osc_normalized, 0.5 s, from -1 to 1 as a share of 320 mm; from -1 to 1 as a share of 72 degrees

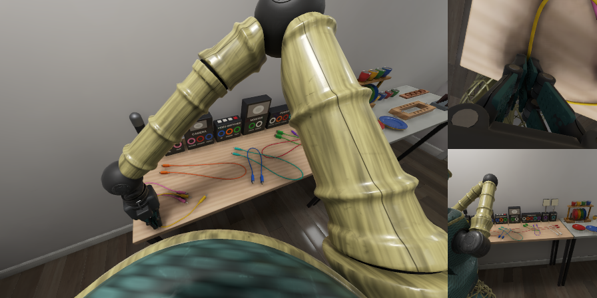R 298 259 865, -9 -6 -99, 59 -81 -1, 3. Base. Head 5 46. Camera 131 6 1410, 70 6 -72, 8 -100 0

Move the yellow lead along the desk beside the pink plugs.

[0.000, 0.000, 0.000, 0.000, 0.000, 0.000, 0.68, 0.000, 0.000, 0.000, 0.000, 0.000]
